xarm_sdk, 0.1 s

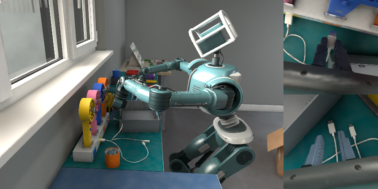R 464 -301 62, 30 50 -81, 87 -50 1, 28. L 571 80 101, 37 -2 -93, -3 -100 1, 15. Base. Camera 402 1183 631, 1 -94 -34, -100 -2 2
right.set_servo_cartesian([463.7, -300.8, 62.5, 179.1, -35.5, 60.6])
right.set_gripper_position(216)
left.set_servo_cartesian([570.6, 79.9, 100.6, 179.6, -21.6, -1.5])
left.set_gripper_position(114)
base.move(0.0, 0.0, 0.0)

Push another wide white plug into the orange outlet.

right.set_servo_cartesian([463.8, -300.8, 62.4, 179.1, -35.5, 60.6])
left.set_servo_cartesian([572.8, 79.3, 75.3, 179.7, -20.7, -1.5])
left.set_gripper_position(0)
base.move(0.1, 0.0, 0.0)
